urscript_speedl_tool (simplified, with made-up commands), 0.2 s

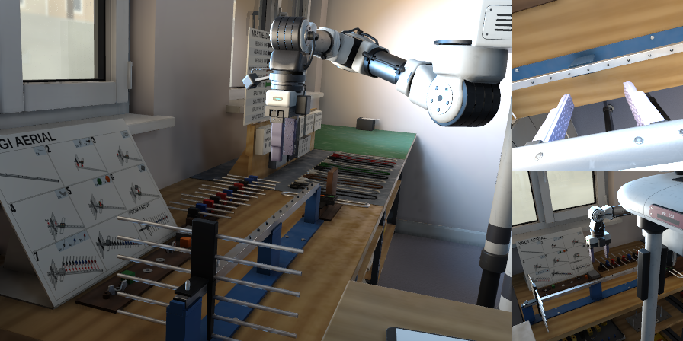R 63 171 981, 0 100 0, 35 0 94, 68. Base. Camera 410, 1 21 98, 100 -6 0

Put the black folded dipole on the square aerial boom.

speedl(in_tool([0.000, 0.267, 0.037, 0.04, -0.02, 0.00]), a=5)
rq_move(97)
set_base([0.000, 0.000, 0.00])
